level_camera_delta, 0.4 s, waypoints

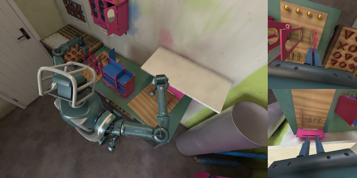R 217 775 480, 21 92 34, -89 4 45, 20. L -504 1013 1050, 1 100 1, -81 0 59, 4. Base. Camera 1234, 3 86 51, 100 -3 0

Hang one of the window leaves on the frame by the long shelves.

R500500500 L494434486499508502496
